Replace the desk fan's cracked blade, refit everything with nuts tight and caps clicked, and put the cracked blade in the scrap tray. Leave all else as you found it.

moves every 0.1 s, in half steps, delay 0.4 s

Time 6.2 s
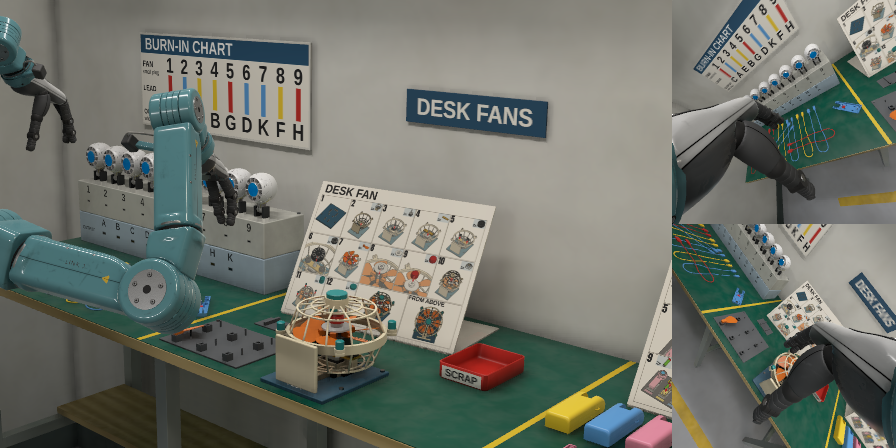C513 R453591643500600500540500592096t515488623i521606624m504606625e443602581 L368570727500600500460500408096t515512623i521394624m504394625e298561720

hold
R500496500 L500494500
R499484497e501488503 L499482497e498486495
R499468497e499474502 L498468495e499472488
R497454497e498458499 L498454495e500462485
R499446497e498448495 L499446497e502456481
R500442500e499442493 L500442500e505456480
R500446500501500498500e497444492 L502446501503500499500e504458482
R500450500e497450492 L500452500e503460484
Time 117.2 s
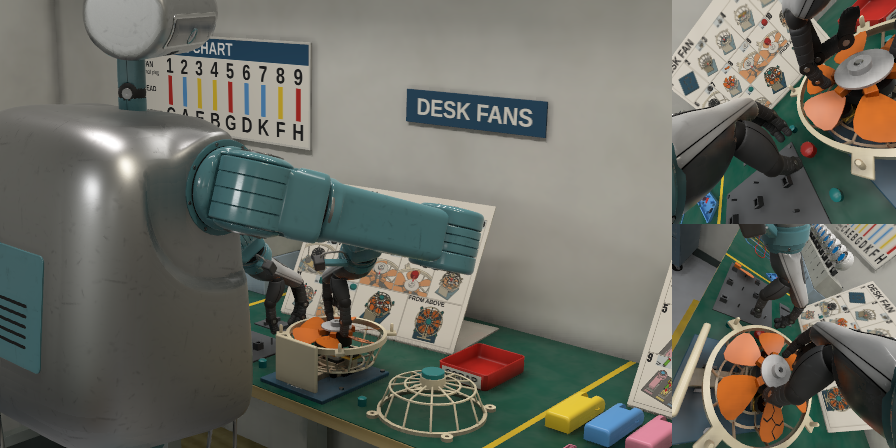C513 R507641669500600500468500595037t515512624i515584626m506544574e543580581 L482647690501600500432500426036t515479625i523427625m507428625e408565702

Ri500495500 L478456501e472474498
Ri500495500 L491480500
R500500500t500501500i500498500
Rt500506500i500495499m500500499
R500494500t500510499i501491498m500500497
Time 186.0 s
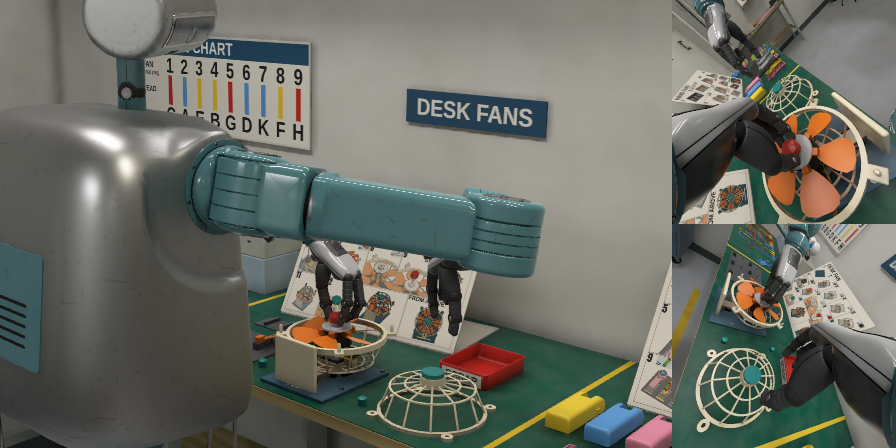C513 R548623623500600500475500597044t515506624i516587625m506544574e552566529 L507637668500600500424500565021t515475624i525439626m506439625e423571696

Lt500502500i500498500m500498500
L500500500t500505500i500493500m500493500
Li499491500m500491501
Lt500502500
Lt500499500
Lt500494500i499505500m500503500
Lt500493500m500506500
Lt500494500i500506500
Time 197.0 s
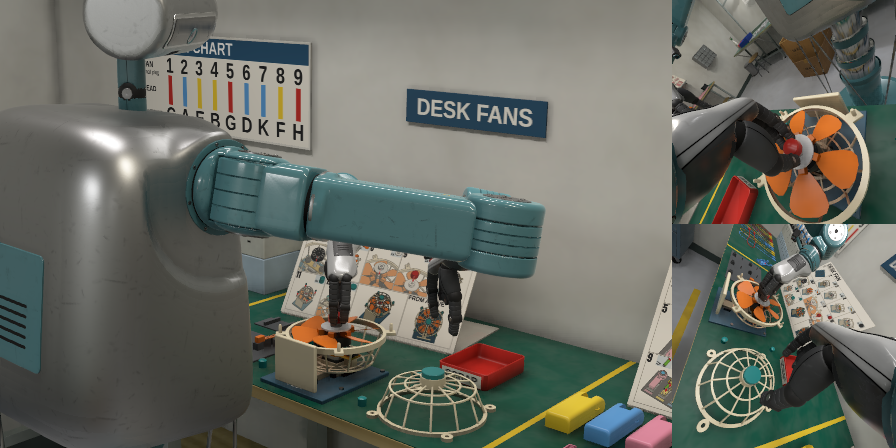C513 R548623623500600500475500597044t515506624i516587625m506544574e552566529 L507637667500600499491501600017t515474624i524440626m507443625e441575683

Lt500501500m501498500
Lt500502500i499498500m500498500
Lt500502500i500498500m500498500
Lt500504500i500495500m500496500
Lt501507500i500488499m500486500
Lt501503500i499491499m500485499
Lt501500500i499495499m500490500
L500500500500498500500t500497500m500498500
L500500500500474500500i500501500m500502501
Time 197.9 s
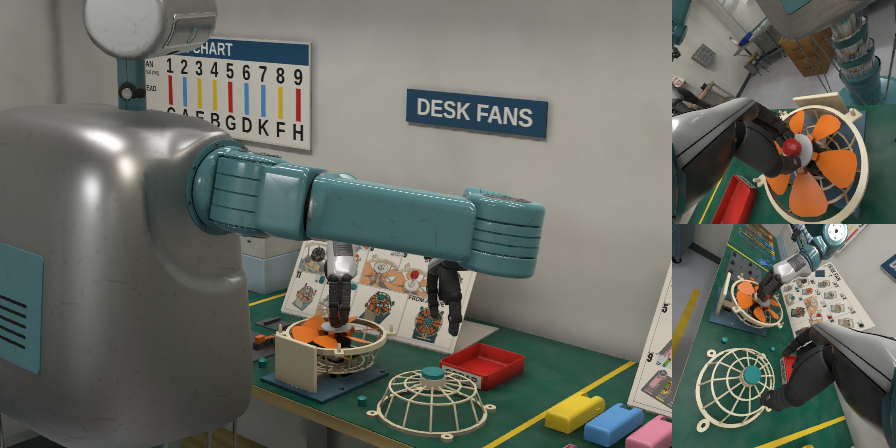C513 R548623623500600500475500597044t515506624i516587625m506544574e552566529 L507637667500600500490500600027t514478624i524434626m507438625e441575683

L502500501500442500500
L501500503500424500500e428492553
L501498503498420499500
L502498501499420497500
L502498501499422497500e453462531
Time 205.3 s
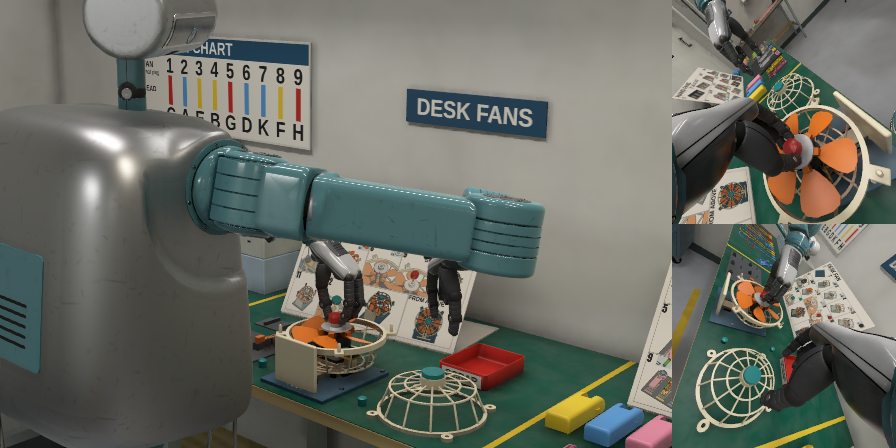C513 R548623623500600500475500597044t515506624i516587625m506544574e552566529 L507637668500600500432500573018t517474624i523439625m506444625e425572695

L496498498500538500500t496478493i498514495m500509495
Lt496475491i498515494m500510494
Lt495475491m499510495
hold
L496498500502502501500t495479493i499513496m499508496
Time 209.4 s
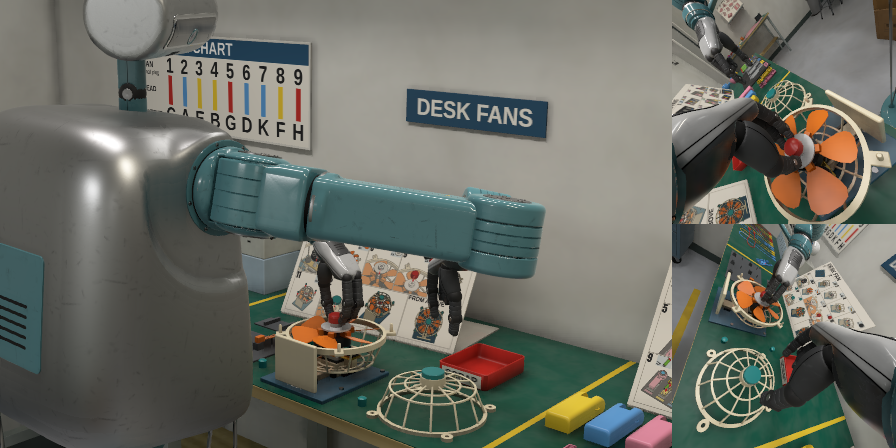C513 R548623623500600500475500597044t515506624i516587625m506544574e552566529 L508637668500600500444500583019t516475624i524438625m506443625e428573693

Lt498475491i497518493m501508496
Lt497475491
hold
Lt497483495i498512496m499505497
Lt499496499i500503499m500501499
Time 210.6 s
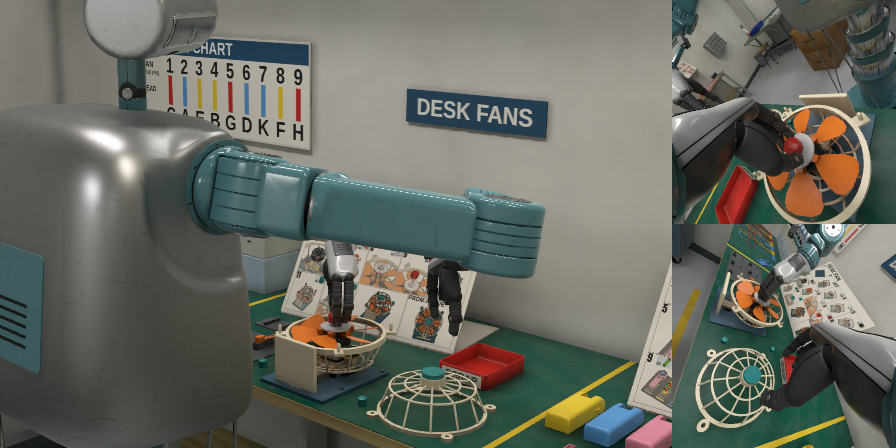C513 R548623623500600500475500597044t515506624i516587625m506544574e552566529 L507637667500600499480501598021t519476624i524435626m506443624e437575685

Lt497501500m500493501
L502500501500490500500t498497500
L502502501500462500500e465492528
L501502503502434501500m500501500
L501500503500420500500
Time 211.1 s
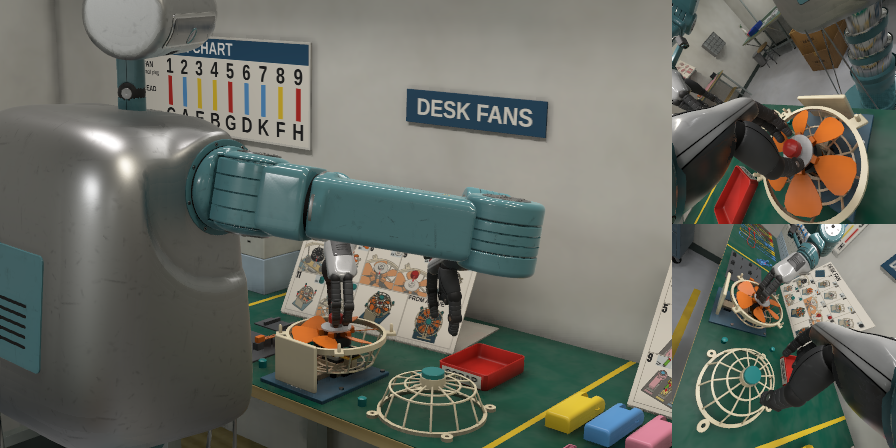C513 R548623623500600500475500597044t515506624i516587625m506544574e552566529 L507637667500600500480500598040t516482624i524428626m506426625e437575686

L501498503498420499500
L499498502498422499500e458458529
L502498501501430498500e478438519
L500498500499456497500
L500498500498484499500
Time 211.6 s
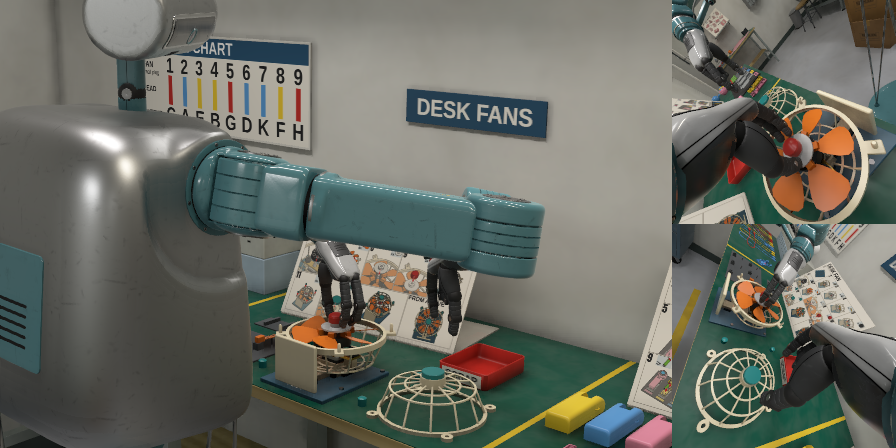C513 R548623623500600500475500597044t515506624i516587625m506544574e552566529 L507638668499600500432499574036t515479624i524428626m506427625e425572694

hold
L500500500t500497500i500505499m500503500
Lt500496500i500507499m500505500
Lt500496500i500506500m500505500
Lt500501500i500504500m500505500
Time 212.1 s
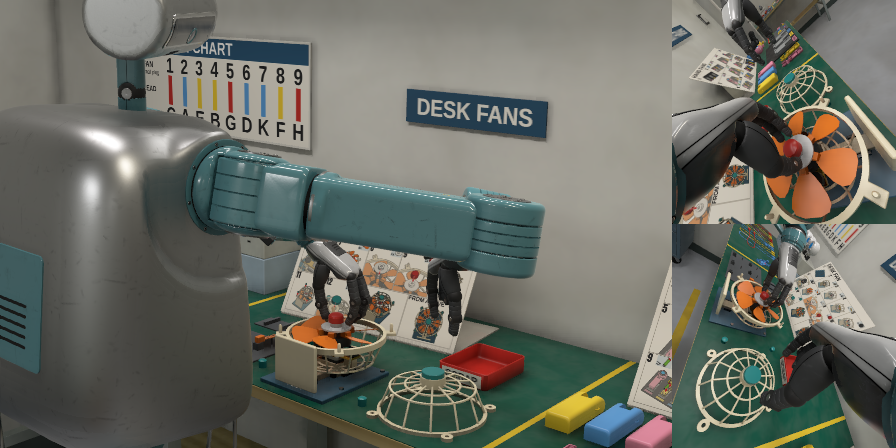C513 R548623623500600500475500597044t515506624i516587625m506544574e552566529 L507637668500600500412500548036t515479624i524428626m506427625e422563697

Li500504500m500505500
Li500505500m500505500
Li500505500m500505500
Li500502500m500505500
L500500500500506500500i500499500m500505500
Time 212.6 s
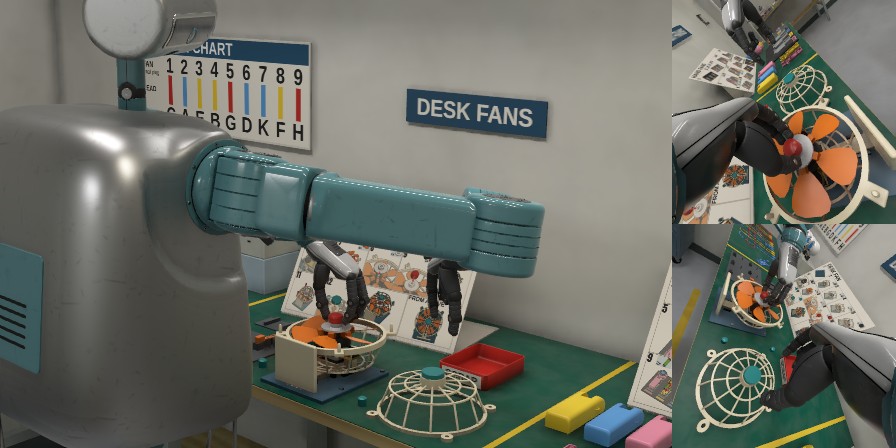C513 R548623623500600500475500597044t515506624i516587625m506544574e552566529 L507637668500600500412500548027t515477624i524436625m506435625e422563697

L500502500502534501500m500505500
L500502500502562501500m500505500
L499502497499574502500t501492499i499505499m500503498
L497500497498578499500t501482496i499511497m500507496
L495500496498578499500t502473492i498515495m499510494
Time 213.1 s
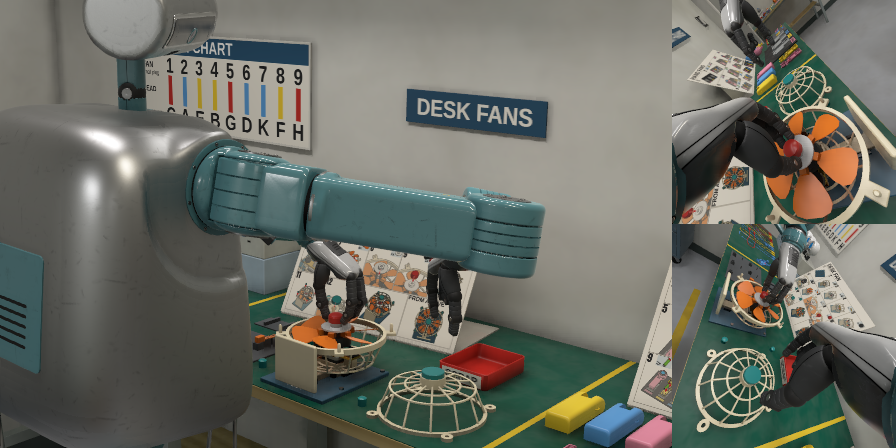C513 R548623623500600500475500597044t515506624i516587625m506544574e552566529 L507637668500600501417500556024t515478624i524437626m506441626e423566697

L495500496500572500500t502474491i498515494m499511494
L494498495500544500500i497516494
L494498495502518501500t500475491i497518493m500509495
Lt498475491m501507496
L495500498501502503500m501507497
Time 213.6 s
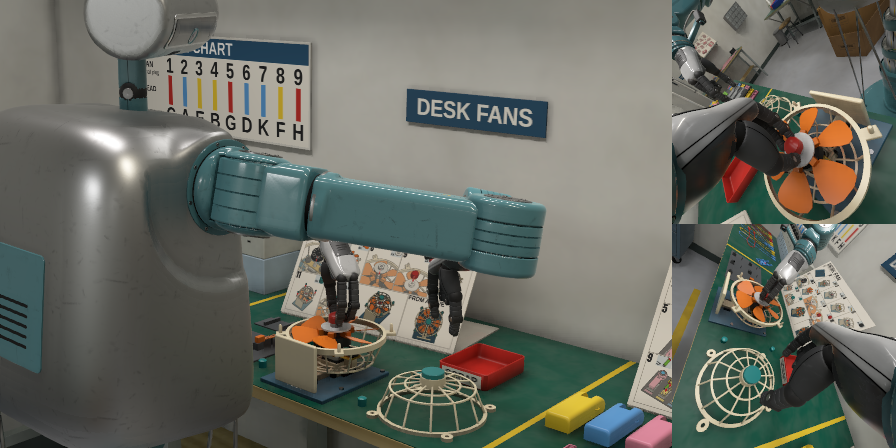C513 R549624623500600500475500597044t515506624i516587625m506544574e552566529 L508637668501600499469501595015t517472624i524438626m505446624e434575688

L495500498
hold
Lt497475491i497517494m500506497
Lt498488497i499508498m500503499
Lt500501500i500499500m500499500
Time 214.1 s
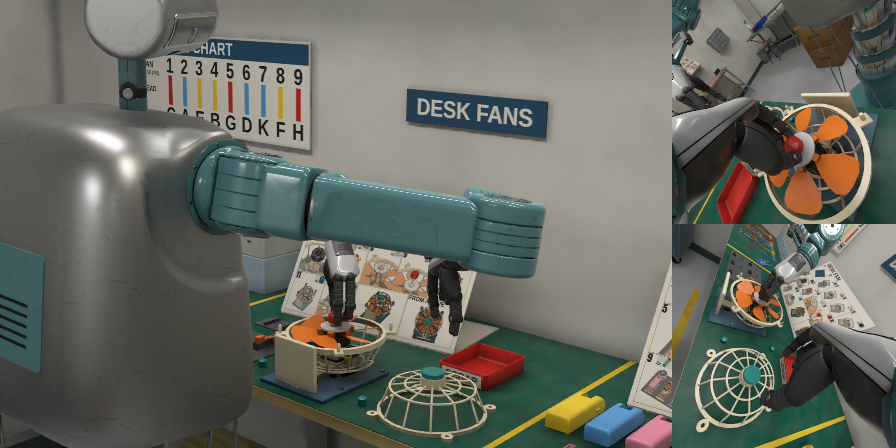C513 R549624623500600500475500597044t515506624i516587625m506544574e552566529 L508637668501600499476501597014t519472624i524438626m506448623e437575686

hold
Lt500501500i500498500m500498500
Lt500501500i500498500m500497500
Lt500503500i500497500m500496500
Lt498508500i500492500m501483501
Lt497509500m501479500
Lt497506500m501481500
Lt498500500m500494500
Lt499496500m500501501
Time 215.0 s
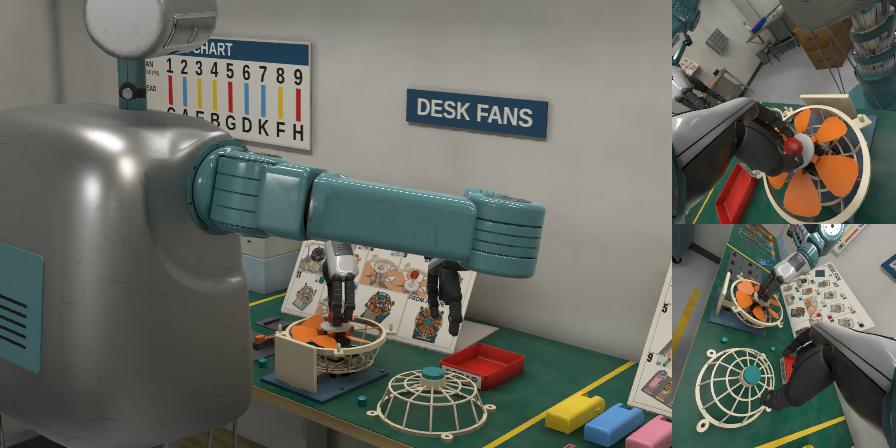C513 R548623623500600500475500597044t515506624i516587625m506544574e552566529 L507637667500600499477501597024t519477624i524434626m505442624e436575686

Ri500498500
R498512504500494500500t500505500i500495500 L500496500
R495530506500486500500 L500490500m500501500
R491554509500474500500t500501500i500498500 L499480502
R492572514500466500500t500505500i500493500m500500499 L499474502
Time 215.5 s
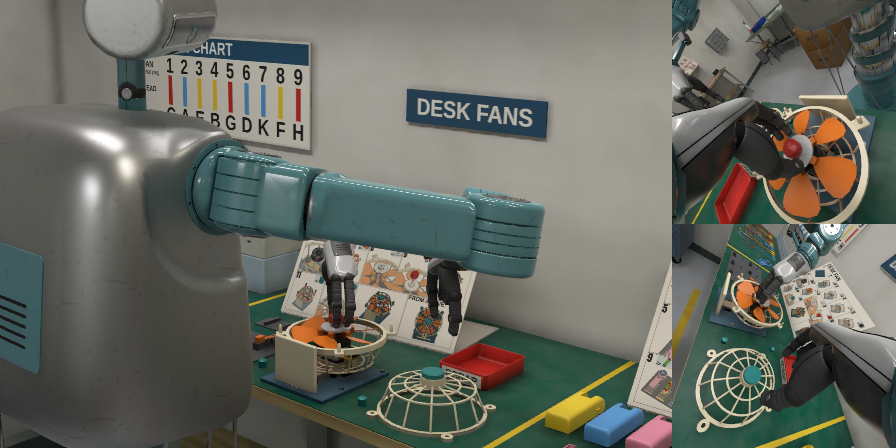C513 R548623623500600500475500597044t515506624i516587625m506544574e552566529 L507637667500600499477501597040t516481624i524427626m506425625e436575686

R492574514500466500500t500501500i500499500m499500500 L493472510500486500500
R491560511500472500500t500506500i500494500m500500499 L481474522500464500500e446478542
R492536507501482498500t500499500i499503500m500500501 L467480534500448500500e420476552
R497516503t500499500 L459486538500442500500e410478549
L457490542500440500500e409480542
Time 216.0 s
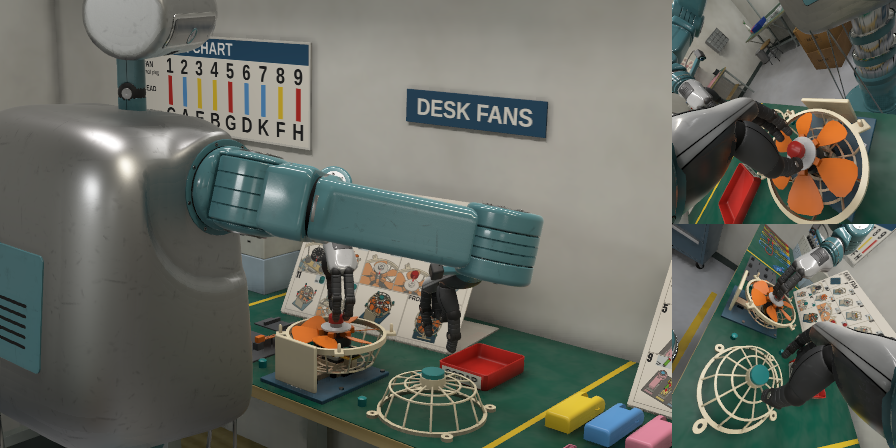C513 R547636625500600500457500590036t515511624i516580625m506544574e552573537 L507633667500600500476500597038t516480624i524427626m506426625e434572689

L459492543500440500500e410478534
L458494545498438499500e418474527
L456496544498438499500
L457496542500440500500
L459496543499440502500
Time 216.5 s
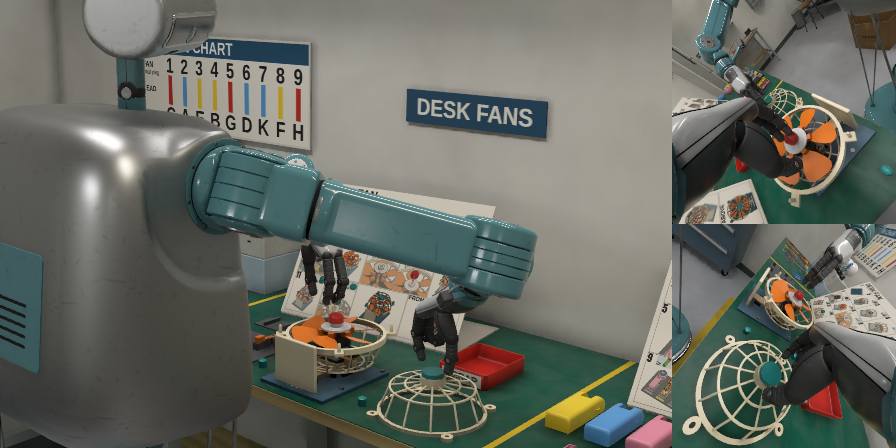C513 R546642626500600500447500585036t515511624i515582625m506544575e552575539 L498629677500600501433499575038t516480624i524427626m506426625e412566700

L459498543497438501500
L456498544498438499500
L457498542500440500500
L459498543500440500500
L461498542500440500500e460500497
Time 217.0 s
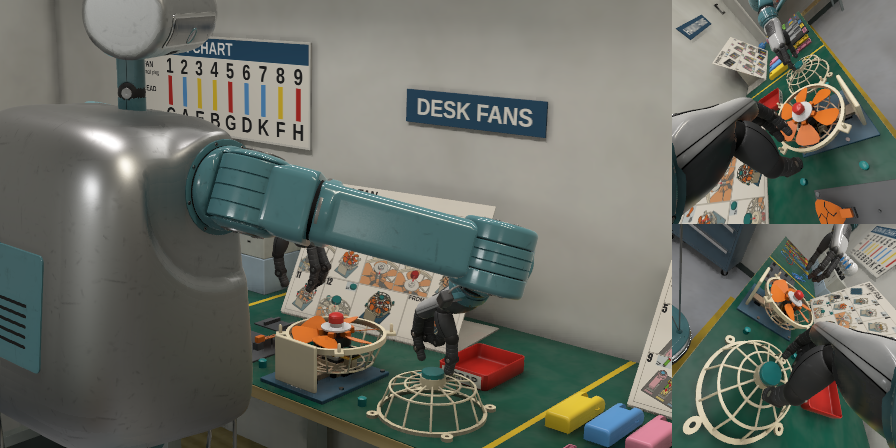C513 R546642626500600500447500585037t515511624i515582625m506544575e552575539 L487628689500600500404500528038t516480624i524427626m506426625e394559704

L462500540500444500500e469502497
L474500528500460500500
L488500512
hold
hold
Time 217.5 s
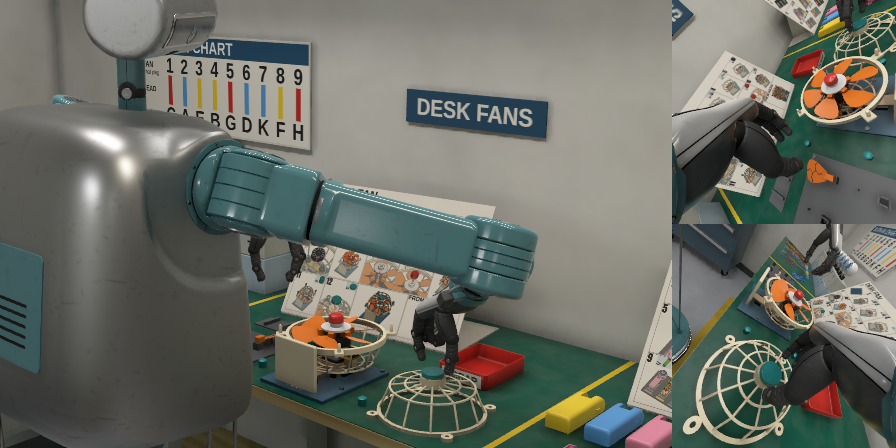C513 R546642626500600500447500585037t515511624i515582625m506544575e552575539 L476627700500600500403500475038t516480624i524427626m506426625e382558704

L502500501
Lt500504501i499494501m500506497
Lt499514502i496483502m499520485
Lt500525500i494474499m499526469
Lt500527498i493475497m500523456
Lt500520497i494484496m501511468
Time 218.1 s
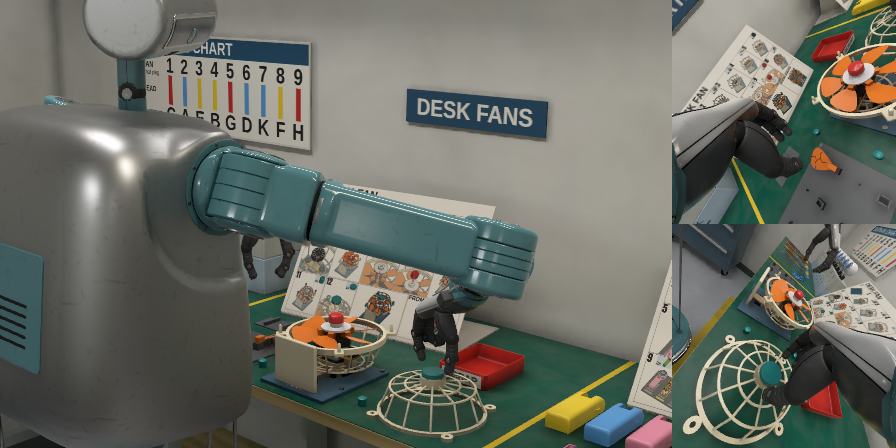C513 R546642626500600500447500585037t515511624i515582625m506544575e552575539 L474627702500600500407500463038t516480624i524427626m506426625e381558704

Lt500510498m501503484
Lm501501494
Lm500500496
hold
hold
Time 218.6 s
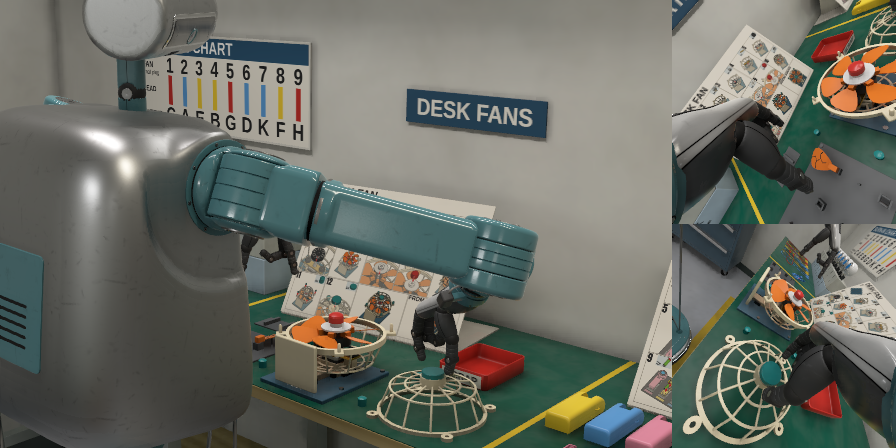C513 R546642626500600500447500585037t515511624i515582625m506544575e552575539 L474627702500600500407500463069t515511623i516396624m506457579e381558704

hold
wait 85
R497512501500498500500
R495526502500496500500
R497532501
R500526500
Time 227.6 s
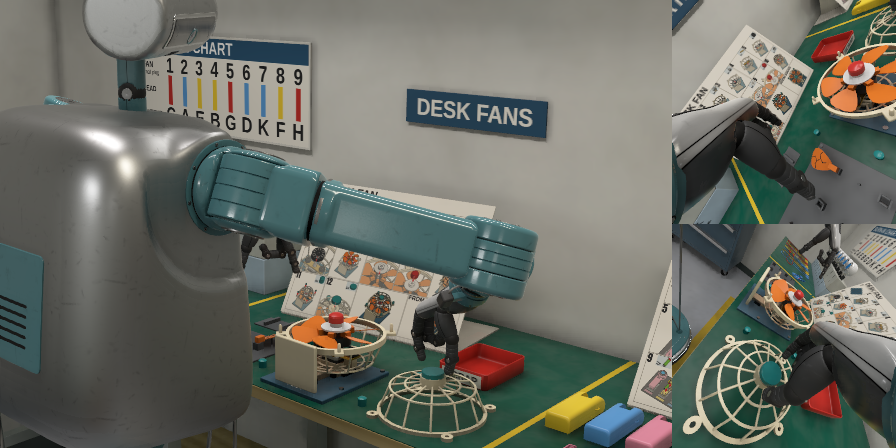C513 R546642626500600500447500585037t515511624i515582625m506544575e552575539 L474627702500600500407500463071t515512623i515395624m506457575e381558704

R500516500
hold
hold
Rt500503500i500497500
Rt500505500i500495500
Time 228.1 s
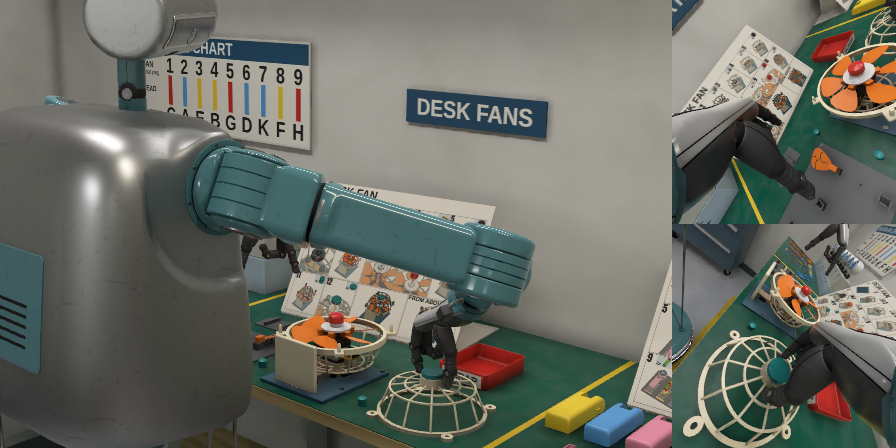C513 R545648627500600500446500584037t515511624i515582625m506544575e551579541 L474627702500600500407500463071t515512623i515395624m506457575e381558704

Rt500505500i500495500
Rt500504500i500495500
Rt500504500i500495500
Ri500495500
Rt500504500i500495500
Rt500499500i500495500
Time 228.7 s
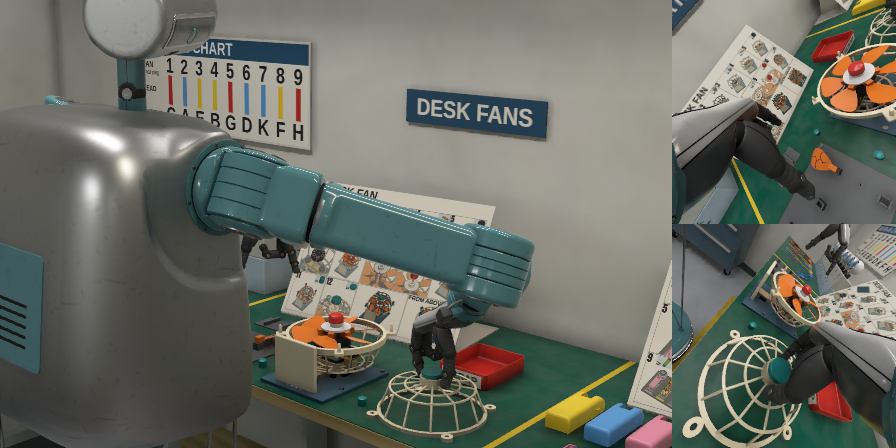C513 R545649627500600500446500584029t515516624i515577625m506544575e551579541 L474627702500600500407500463071t515512623i515395624m506457575e381558704

Ri500495500
Ri500495500
R501500498i500495500e502492501
R501490498i500494500
R500476500i500494500
R499464502t501506499i501496499m500500499
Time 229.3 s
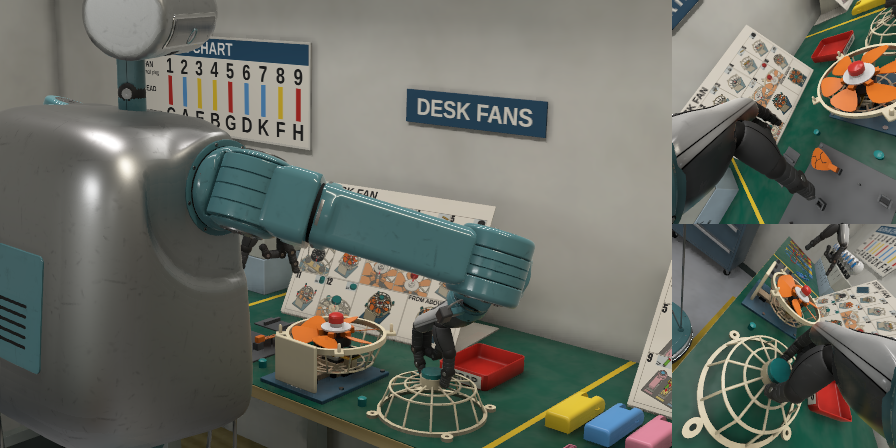C513 R545648627500600500446500584026t515517624i515571625m506544575e551578541 L474627702500600500407500463071t515512623i515395624m506457575e381558704

R500462500t501512498i502491497m500500497
R500476500t501520497i502484495
Rt501516497i502486496m500500497
Rt499496501i498506502m500500502
Rt499496503i499506504
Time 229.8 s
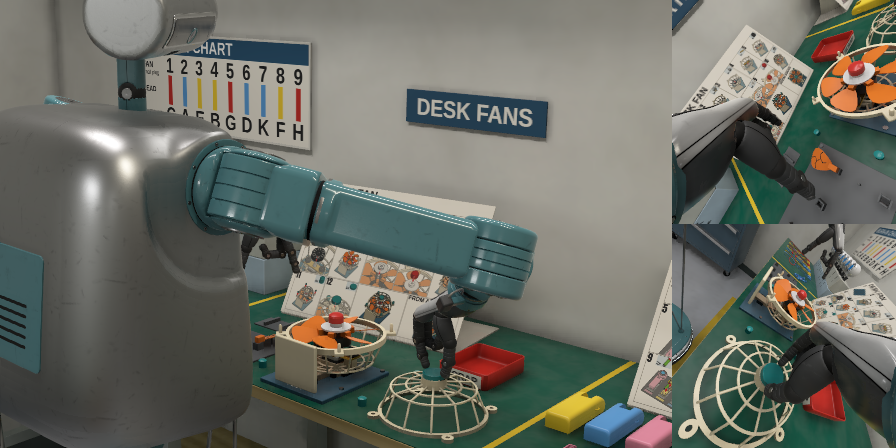C513 R545643627500600500446500584020t515519624i516565625m506544574e552576540 L474627702500600500407500463071t515512623i515395624m506457575e381558704

Rt499497503
Rt500503501i500499501
Rt500495500i499511500
Rt500488500i499517500
Rt500482500i499521500
